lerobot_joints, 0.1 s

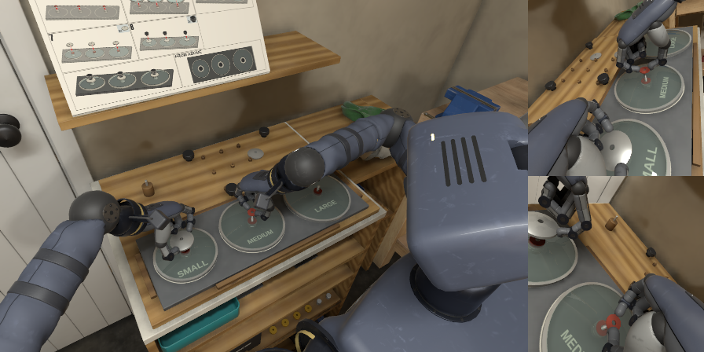R joints 91 22 -82 123 59 -91 80, 440 22 75, 0 0 -100, 95 31 0, 7, tips 18 31 107, 18 61 108, 7 45 63, -10 43 56, -22 42 51. L joints 87 70 -80 115 114 -61 -4, 440 192 79, -24 -21 -95, -62 78 -1, 28, tips 16 -17 107, 16 -76 108, 7 -45 63, -10 -43 56, -22 -42 51. Torso joints 523. Base. Camera 11 306 671, 59 -43 -68, -54 -84 5
{"right_j1.pos": 90.8, "right_j2.pos": 22.2, "right_j3.pos": -81.6, "right_j4.pos": 122.6, "right_j5.pos": 58.6, "right_j6.pos": -91.0, "right_j7.pos": 79.8, "right_grip.pos": 8, "right_thumb_x.pos": 17.9, "right_thumb_y.pos": 30.6, "right_thumb_z.pos": 107.1, "right_index_x.pos": 17.9, "right_index_y.pos": 61.1, "right_index_z.pos": 108.1, "right_middle_x.pos": 6.6, "right_middle_y.pos": 44.8, "right_middle_z.pos": 62.5, "right_ring_x.pos": -10.1, "right_ring_y.pos": 43.2, "right_ring_z.pos": 55.6, "right_little_x.pos": -22.2, "right_little_y.pos": 42.1, "right_little_z.pos": 51.0, "left_j1.pos": 86.5, "left_j2.pos": 69.8, "left_j3.pos": -79.6, "left_j4.pos": 115.0, "left_j5.pos": 113.6, "left_j6.pos": -60.9, "left_j7.pos": -4.5, "left_grip.pos": 29, "left_thumb_x.pos": 16.1, "left_thumb_y.pos": -17.2, "left_thumb_z.pos": 107.4, "left_index_x.pos": 16.1, "left_index_y.pos": -75.6, "left_index_z.pos": 107.9, "left_middle_x.pos": 6.6, "left_middle_y.pos": -44.7, "left_middle_z.pos": 62.5, "left_ring_x.pos": -10.0, "left_ring_y.pos": -43.2, "left_ring_z.pos": 55.7, "left_little_x.pos": -22.2, "left_little_y.pos": -41.6, "left_little_z.pos": 50.5, "t1.pos": 522.7, "forward.pos": 0.0, "left.pos": 0.0, "turn_left.pos": 0.0}

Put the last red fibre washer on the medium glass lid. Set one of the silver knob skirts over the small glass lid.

{"right_j1.pos": 90.9, "right_j2.pos": 22.5, "right_j3.pos": -82.7, "right_j4.pos": 122.8, "right_j5.pos": 58.1, "right_j6.pos": -90.1, "right_j7.pos": 80.2, "right_grip.pos": 0, "right_thumb_x.pos": 17.9, "right_thumb_y.pos": 36.6, "right_thumb_z.pos": 103.9, "right_index_x.pos": 19.2, "right_index_y.pos": 53.6, "right_index_z.pos": 104.6, "right_middle_x.pos": 6.6, "right_middle_y.pos": 44.9, "right_middle_z.pos": 62.5, "right_ring_x.pos": -10.3, "right_ring_y.pos": 43.5, "right_ring_z.pos": 55.4, "right_little_x.pos": -21.8, "right_little_y.pos": 42.1, "right_little_z.pos": 51.1, "left_j1.pos": 86.8, "left_j2.pos": 69.2, "left_j3.pos": -80.2, "left_j4.pos": 115.6, "left_j5.pos": 111.7, "left_j6.pos": -61.4, "left_j7.pos": -3.1, "left_grip.pos": 13, "left_thumb_x.pos": 15.6, "left_thumb_y.pos": -23.9, "left_thumb_z.pos": 106.1, "left_index_x.pos": 17.1, "left_index_y.pos": -67.8, "left_index_z.pos": 105.7, "left_middle_x.pos": 6.6, "left_middle_y.pos": -44.7, "left_middle_z.pos": 62.4, "left_ring_x.pos": -10.0, "left_ring_y.pos": -43.4, "left_ring_z.pos": 55.6, "left_little_x.pos": -21.9, "left_little_y.pos": -41.6, "left_little_z.pos": 50.4, "t1.pos": 523.7, "forward.pos": 0.0, "left.pos": 0.0, "turn_left.pos": 0.0}
